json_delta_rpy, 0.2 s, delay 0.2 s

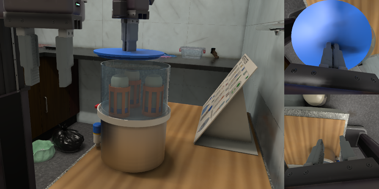R 390 -388 293, 0 0 -100, -97 -25 0, 41. L 401 -60 318, 0 0 -100, 88 -48 0, 6. Base. Camera 636 -704 375, -28 92 -27, 95 30 4

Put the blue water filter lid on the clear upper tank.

{"left": {"position": {"x": 11.6, "y": -12.1, "z": -3.4}, "grip": 0.00}}
